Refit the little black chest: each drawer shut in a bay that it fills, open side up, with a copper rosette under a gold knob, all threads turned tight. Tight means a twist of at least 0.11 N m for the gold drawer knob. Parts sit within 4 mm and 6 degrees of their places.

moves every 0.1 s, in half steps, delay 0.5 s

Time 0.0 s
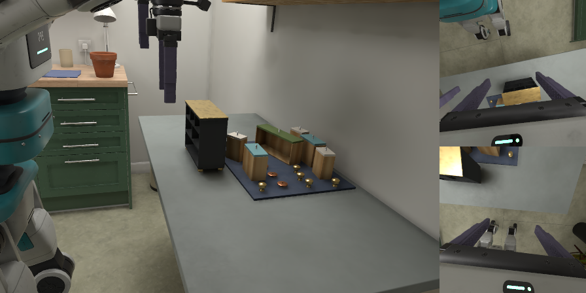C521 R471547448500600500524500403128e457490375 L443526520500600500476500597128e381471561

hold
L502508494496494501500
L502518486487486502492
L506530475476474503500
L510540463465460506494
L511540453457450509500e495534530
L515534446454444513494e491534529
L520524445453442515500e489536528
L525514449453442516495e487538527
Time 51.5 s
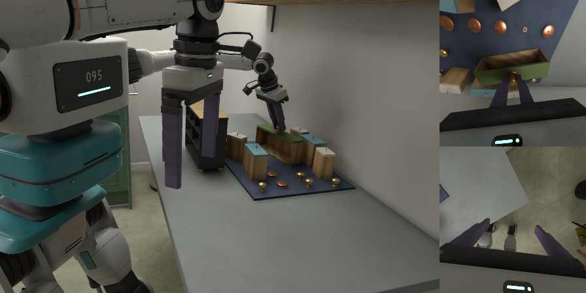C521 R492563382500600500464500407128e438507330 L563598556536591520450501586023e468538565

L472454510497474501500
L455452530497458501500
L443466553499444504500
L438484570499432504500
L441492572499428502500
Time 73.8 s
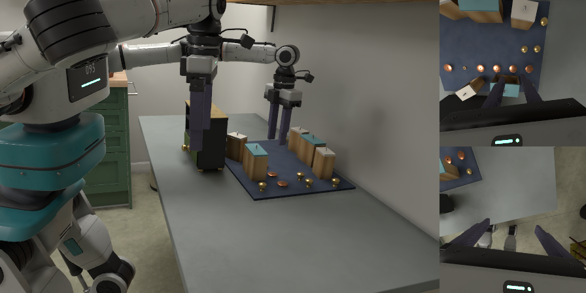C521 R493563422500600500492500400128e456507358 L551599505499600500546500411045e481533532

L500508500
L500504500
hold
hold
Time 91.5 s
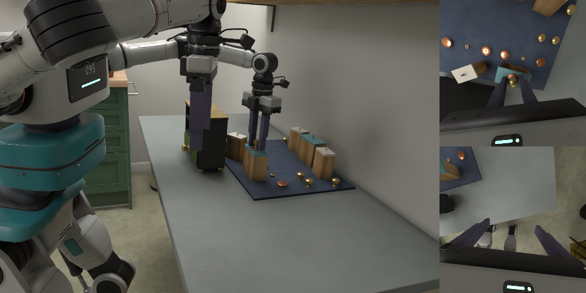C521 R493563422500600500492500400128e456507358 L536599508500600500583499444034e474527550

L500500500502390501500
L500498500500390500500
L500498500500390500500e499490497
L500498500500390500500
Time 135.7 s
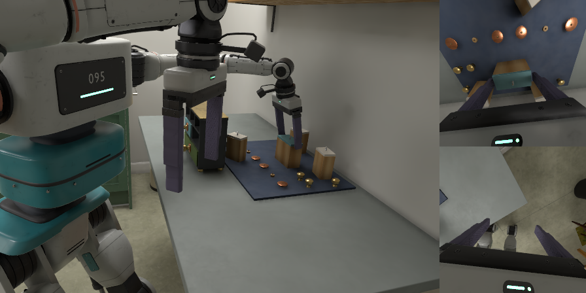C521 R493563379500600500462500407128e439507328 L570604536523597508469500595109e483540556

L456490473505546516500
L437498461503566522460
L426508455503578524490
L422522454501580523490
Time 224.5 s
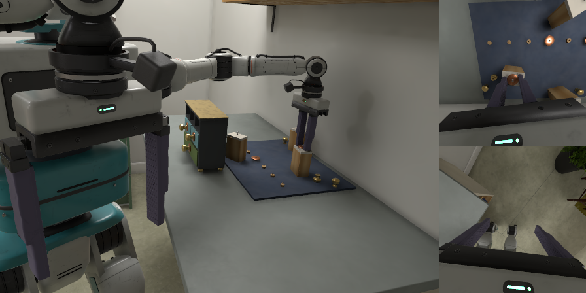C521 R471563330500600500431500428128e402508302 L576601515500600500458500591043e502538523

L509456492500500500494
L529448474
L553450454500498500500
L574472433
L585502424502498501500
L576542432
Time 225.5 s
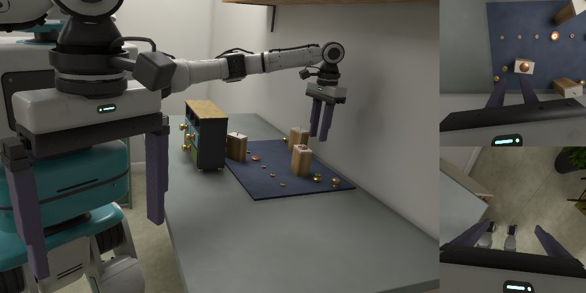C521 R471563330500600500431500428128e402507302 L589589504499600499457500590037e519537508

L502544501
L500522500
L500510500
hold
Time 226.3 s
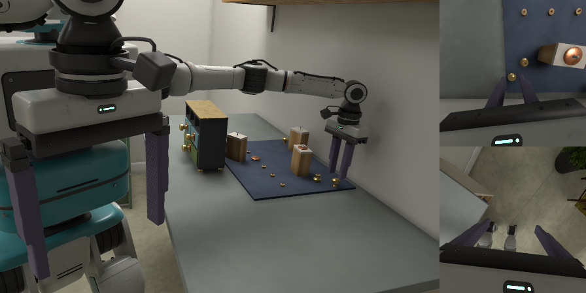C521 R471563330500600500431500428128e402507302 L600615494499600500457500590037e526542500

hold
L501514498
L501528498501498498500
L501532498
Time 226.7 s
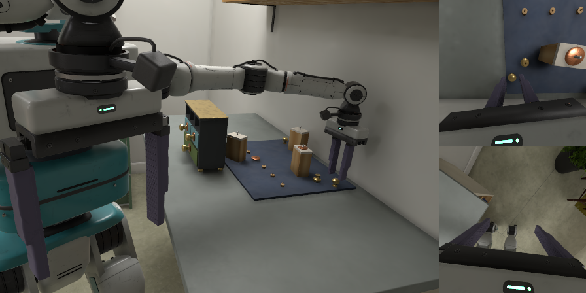C521 R471563330500600500431500428128e402508302 L600615494500600500457500590037e526542500

L500526500
L503514499
L500504500
L500500500
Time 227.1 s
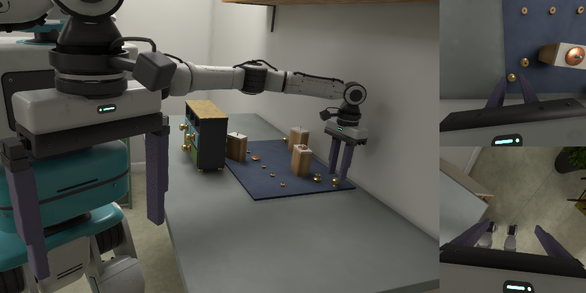C521 R471563330500600500431500428128e402508302 L600617494500600500456500590037e526543500

hold
L500500500500500500475
hold
L500500500
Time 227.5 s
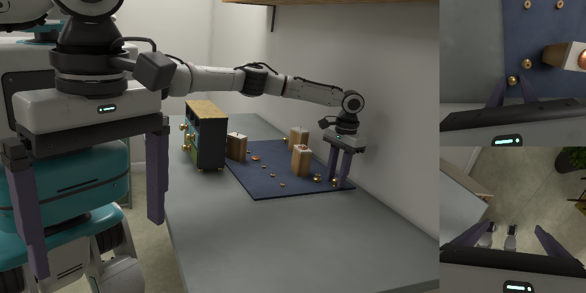C521 R471563330500600500431500428128e402507302 L600622494500600500456500590037e526544499

hold
hold
hold
L500498500
L500482500
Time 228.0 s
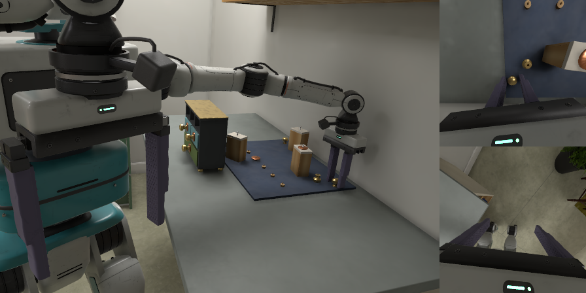C521 R471563330500600500431500428128e402507302 L600622494500600500456500590027e526544499

L500460500
L500432500
L497412501500496500500
L489404509499474502500
L479408521499448502500
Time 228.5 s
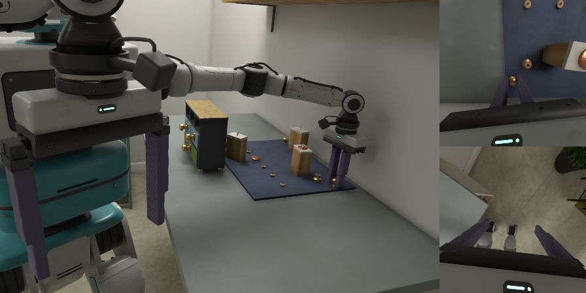C521 R471563330500600500431500428128e402508302 L601620494500600500456500590023e526543500

L471442526500426500500
L464476533500410500500
L462494534499404502500
L462500534497404501500
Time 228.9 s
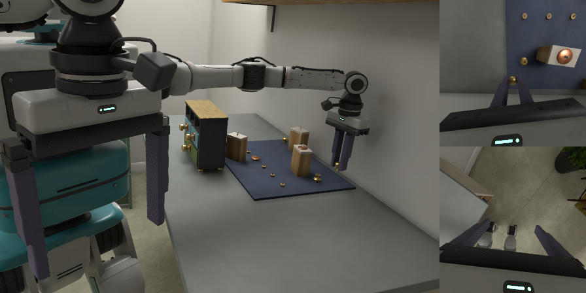C521 R471563330500600500431500428128e402507303 L600602494500600500448500586023e525540502

Re498500499 L462502534498404499500e463500537
L462500534499404502500
L462500534499404502500
L462500534500406500500
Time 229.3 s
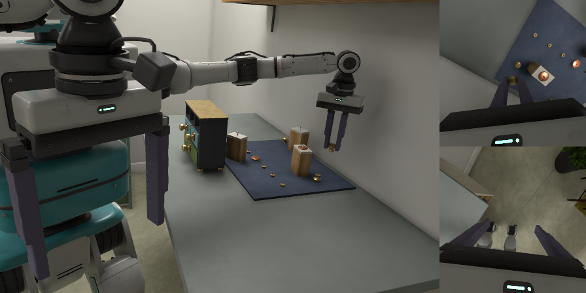C521 R471563330500600500431500428128e402508303 L591594502500600500404500528023e518537509

L465500531500414500500
L471500526499424502500
L479500519499446502500
L488500511500468500500
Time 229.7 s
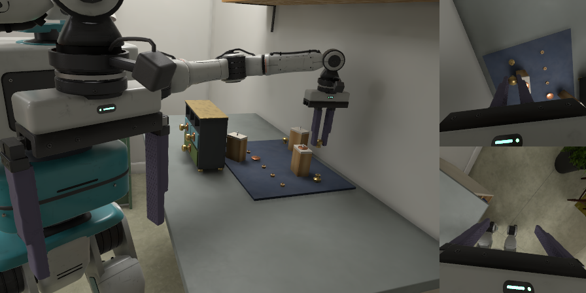C521 R471563330500600500431500428128e402507303 L584594509500600500406500465023e510537517

L494500505500484500500
L497500501500492500500
Le499510502
hold
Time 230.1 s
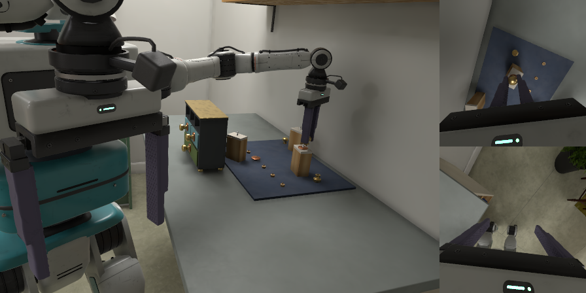C521 R471563330500600500431500428128e402507303 L577594515500600500440500420023e503536522

L500500500
hold
hold
L499500502
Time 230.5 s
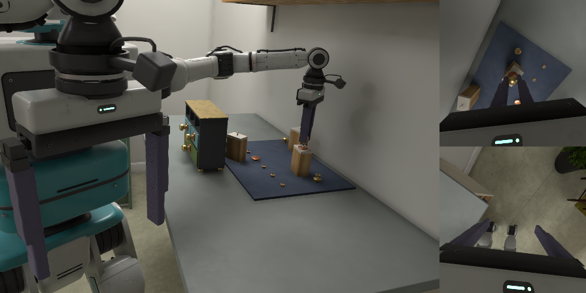C521 R471563330500600500431500428128e402507303 L576594515500600500447500415023e502537522

hold
L499502502
L500504500
L500506500
L500508500
L500510500
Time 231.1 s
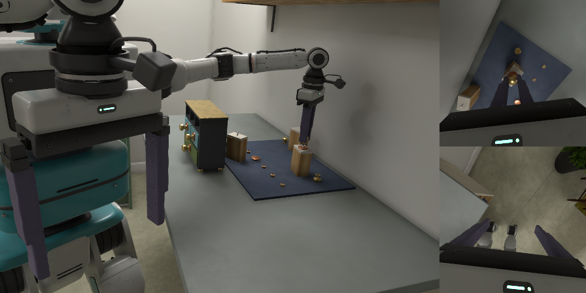C521 R471563330500600500431500428128e402507303 L576594515500600500446500416023e502538522

L500512500
L500512500
L500510500
hold
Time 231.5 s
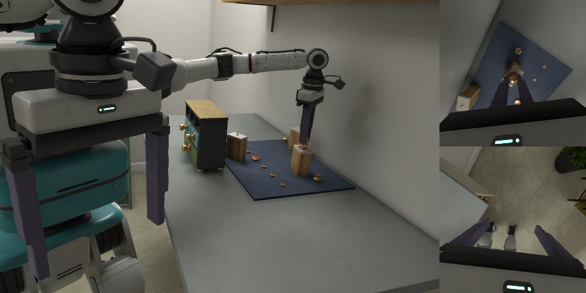C521 R471563330500600500431500428128e402507303 L576595516500600500446500416023e502538522

L500510500
hold
hold
L498512499
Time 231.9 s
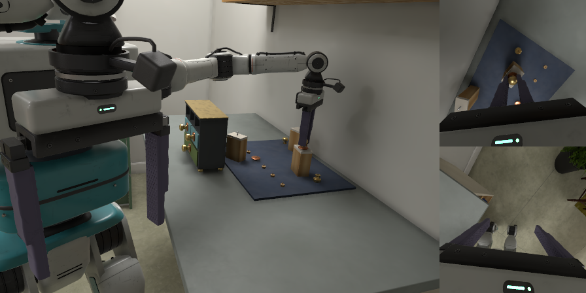C521 R471563330500600500431500428128e402507303 L576597516500600500447500415023e502538523

L498516499500508500500
L500516500500548500500
L500516500499592502500
L498516499499610502500
L498516499501614503500
L498516499501616503500
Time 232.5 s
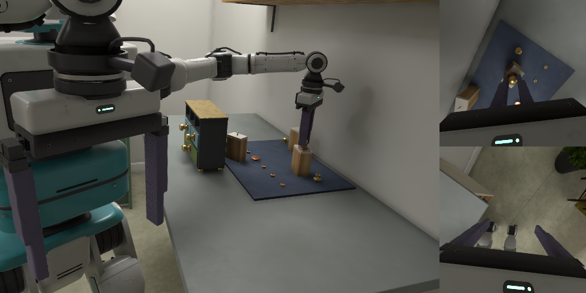C521 R471563330500600500431500428128e402507303 L576597516501600500445501417023e501538523

L498516499501616503500e502506501
L498516499501614503500
L498516499501614503500
L498516499501616503500
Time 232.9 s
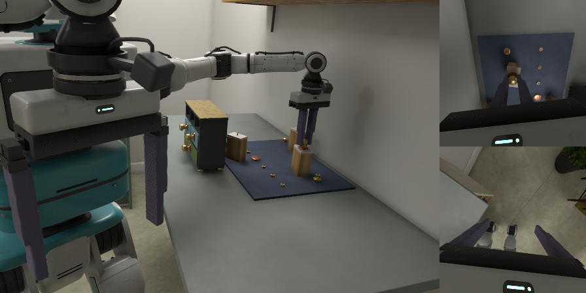C521 R471563330500600500431500428128e402508302 L576597516502600500402501478023e501537523

L498516499501616503500
L498516499501614503500
L498516499501614503500e502506501
L500516500499616502500
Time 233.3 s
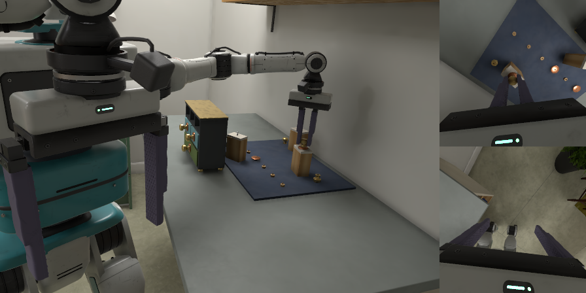C521 R471563330500600500431500428128e402507303 L576597516501600500421501561023e501537523

L500516500499616502500
L498516499501614503500
L498516499502614501500
L498516499502616501500
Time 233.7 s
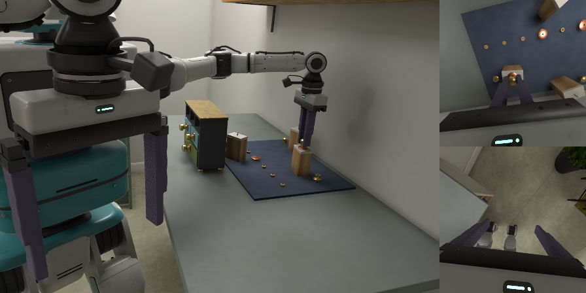C521 R471563330500600500431500428128e402507303 L576597516501600500507500600023e501537523

L498516499501616503500e502508501
L498516499501614503500
L500516500499614502500
L498516499499616502500
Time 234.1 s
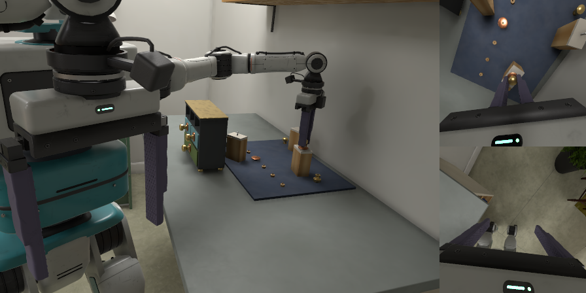C521 R471563330500600500431500428128e402507303 L576597515501600500574499567023e501537523

L498516499501616503500
L497516501502614501500
L500516500499612502500
L500516500499598502500e504506499
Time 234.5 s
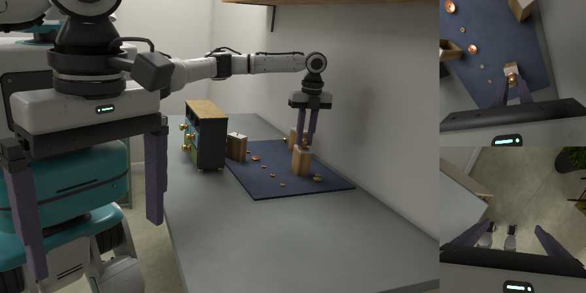C521 R471563330500600500431500428128e402508303 L576597515501600500599499487023e501537523

L498516499501578503500
L498516499502554501500
L498516499499532502511
L498516499499514502500
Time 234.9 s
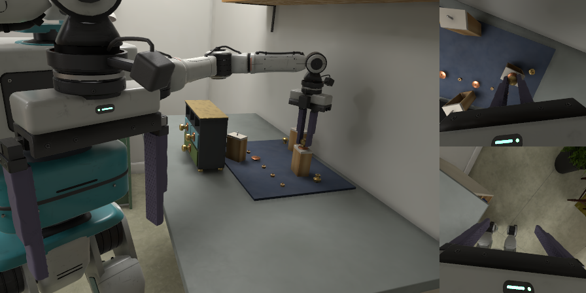C521 R471563329500600500431500428128e402508303 L576598516501600500554499416023e502536523

hold
L500514500499502502500
L500500500500494500500
L498496499500454500500
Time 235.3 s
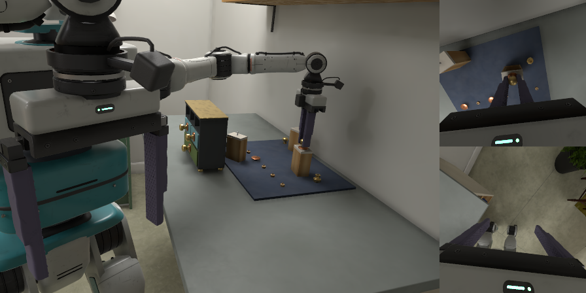C521 R471563330500600500431500428128e402508303 L576598516501600500514500401023e501537523

L500498500500412500500
L502500501500396500500
L500500500500394500500
L500498500498392499500e499506502
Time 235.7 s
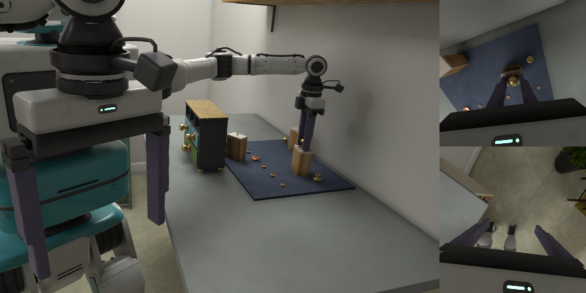C521 R471563330500600500431500428128e402508303 L576600515500600500514500401034e501537523

L500498500498392499500
L500500500499392502500
L500500500499392502500
L500500500500392500500
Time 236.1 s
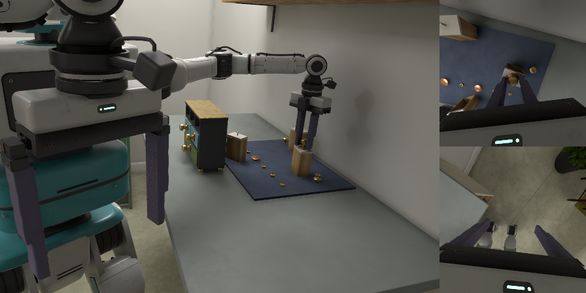C521 R471563330500600500431500428128e402508303 L576599516500600500583500445034e501536523

L500500500500392500500e499506502
L500498500500392500500
L500498500499394502500
L500500500499394502500
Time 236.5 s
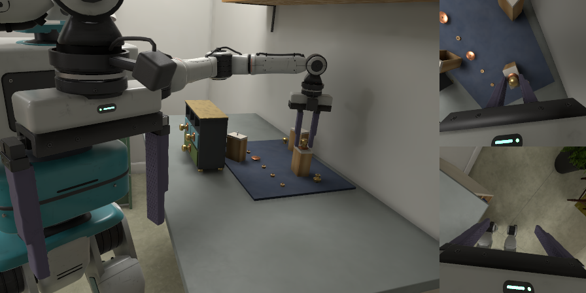C521 R471563330500600500431500428128e402508303 L576599516500600499599500515034e501537523

L500500500500392500500
L500500500500392500500
L500498500500392500500e502504501
L501498498499392502500
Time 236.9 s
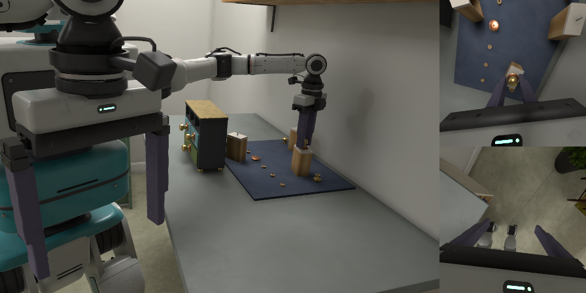C521 R471563330500600500431500428128e402508303 L576599516500600500547500588034e501537523

L500500500499392502500
L500500500500392500500
L500498500500394500500
L500498500500394500500e499506502
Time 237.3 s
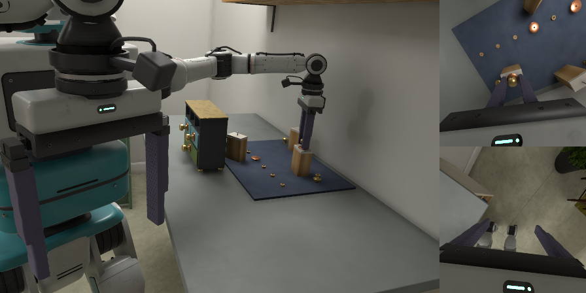C521 R471563330500600500431500428128e402507303 L576598516500600500467500594034e501537523

L500500500500400500478
L500500500500438500500
hold
L500500500500498500500
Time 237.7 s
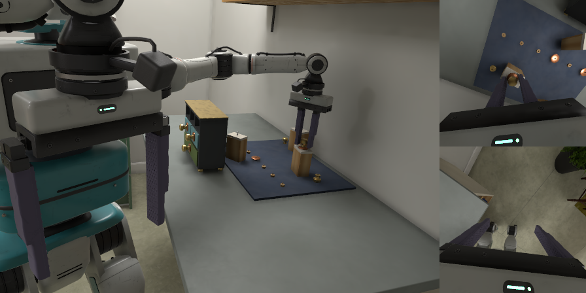C521 R471563330500600500431500428128e402507303 L576598516500600500413500548034e502537523

hold
hold
hold
hold
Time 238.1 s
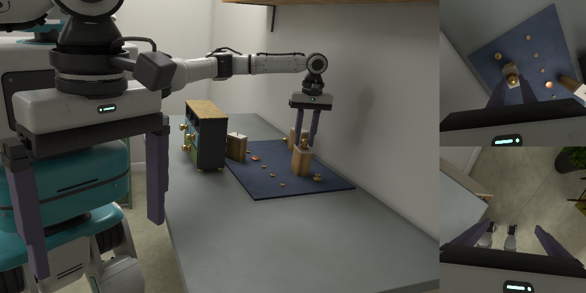C521 R471563330500600500431500428128e402507302 L576598516500600500400500502024e502537523

L500504500
L500508500500508500500
L500508500500546500500
L500510500500588500500
L500510500500606500500
L500510500500610500500
L500510500500610500500e499506502
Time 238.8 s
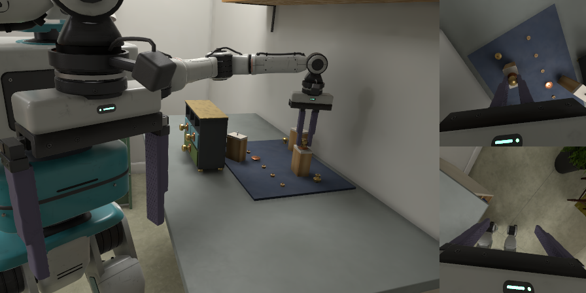C521 R471563330500600500431500428128e402507302 L576598516500600500400500505024e502537523

L500510500499610502500
L498508499499612502500
L498508499500612500500
L498510499500610500500
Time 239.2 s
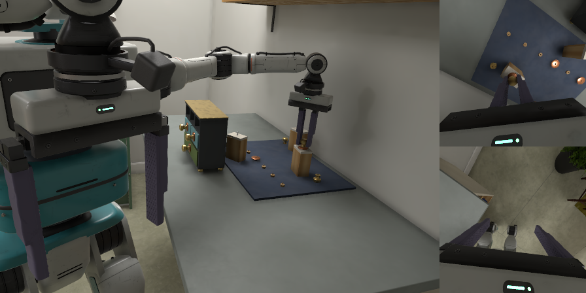C521 R471563330500600500431500428128e402507302 L576598516501600500429500571024e501537523

L500510500500610500500
L500510500499610502500e500506500
L500510500499610502500
L498510499500612500500
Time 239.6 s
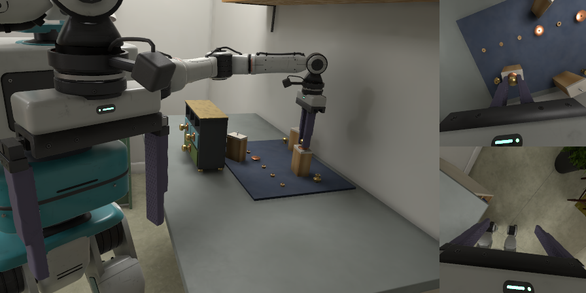C521 R471563330500600500431500428128e402508303 L576598515501600500506500600024e501537523

L497510501500612500500
L499510502502610501500
L500510500502610501500
L500510500500610500500e499506502
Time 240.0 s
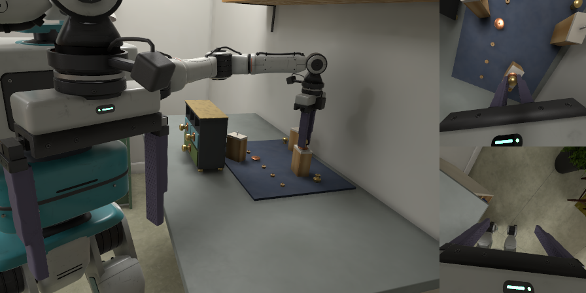C521 R471563330500600500431500428128e402508303 L576598515500600500578500562024e502537523

L500510500500610500500
L500510500500612500500
L500510500500610500500
L499510502500594500500
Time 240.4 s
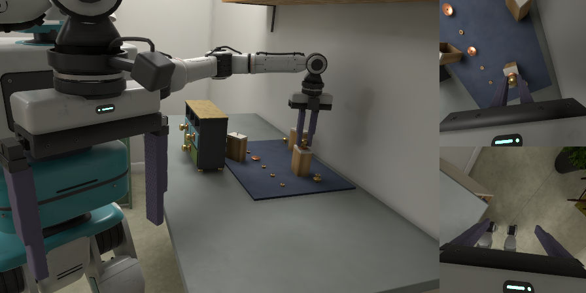C521 R471563330500600500431500428128e402508303 L576598515500600500599500483024e502537523

L500510500500576500500
L500510500500554500500
L500510500499532502510
L498508499499514502500
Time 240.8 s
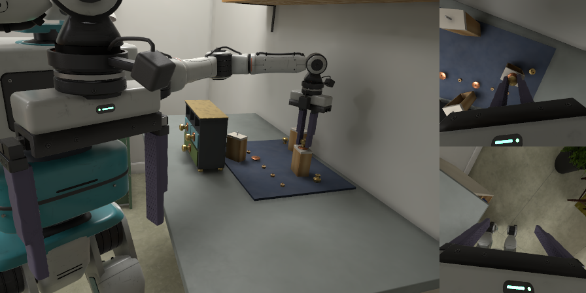C521 R471563330500600500431500428128e402508303 L576598515501600500553500415024e502537523

hold
hold
L500500500500494500500
L500500500500454500500e502506501
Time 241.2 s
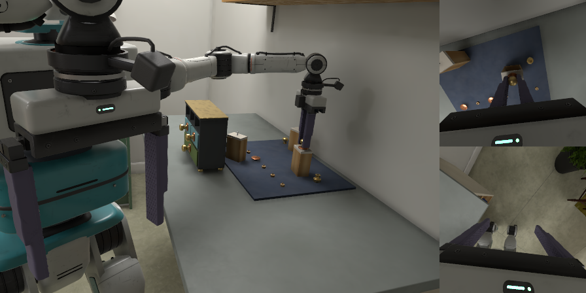C521 R471563330500600500431500428128e402508303 L576598515501600500514500401023e502537523

L502500501500412500500
L502498501500396500500
L500498500500394500500
L500498500500392500500
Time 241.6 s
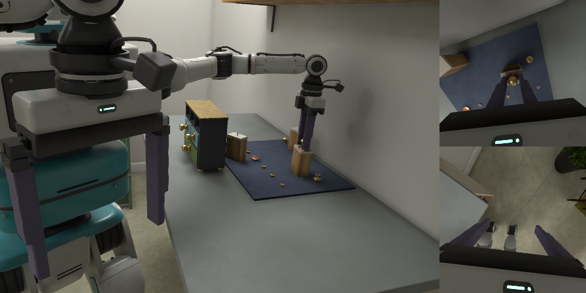C521 R471563330500600500431500428128e402508303 L576599515500600500519500402034e501537523

L500498500500392500500e502504501
L500498500500392500500
L500498500500392500500
L498500499499392502500
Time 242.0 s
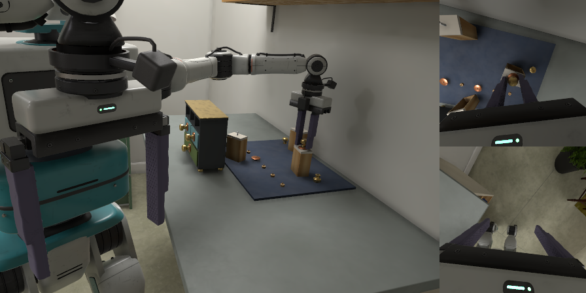C521 R471563330500600500431500428128e402508303 L576599516500600500583500445034e501537523

L500500500499394502500
L500498500500394500500e499506502
L500498500500392500500
L500498500500392500500
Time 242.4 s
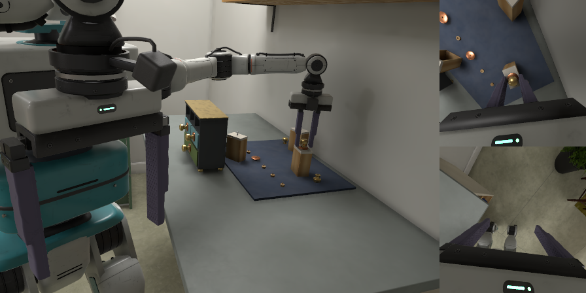C521 R471563330500600500431500428128e402508303 L576599516500600500599500515034e501537523

L500500500499392502500
L500498500500392500500
L500498500500392500500
L500498500500392500500e502506501
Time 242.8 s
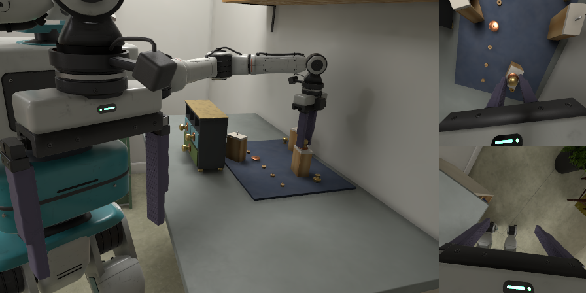C521 R471563330500600500431500428128e402507303 L576598516500600500556500583034e501537523

L500500500500394500500
L500500500500394500500
L500498500498392499500
L501498498498392499500
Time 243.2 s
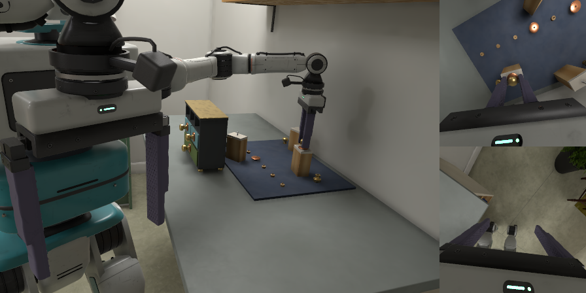C521 R471563330500600500431500428128e402507303 L576598516500600500466500594034e501537523

L500498500499400502478
L500500500500438500500
L500500500
L500500500500498500500
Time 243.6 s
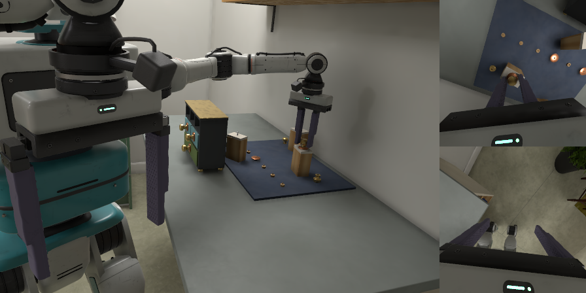C521 R471563330500600500431500428128e402508303 L576598516500600500413500548034e501537523

L500500500
hold
hold
hold
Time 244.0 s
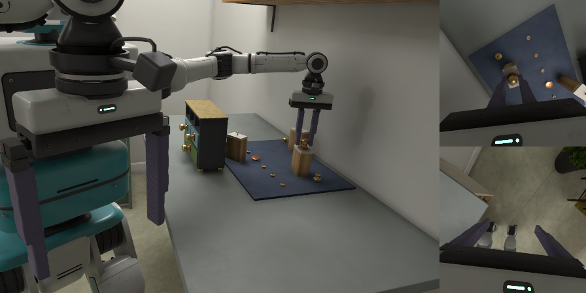C521 R471563330500600500431500428128e402508303 L576597516500600500400500502024e501537523

L500504500
L500506500500508500500
L500508500500546500500e499508502
L500508500500588500500
L500508500500606500500
L500508500500610500500
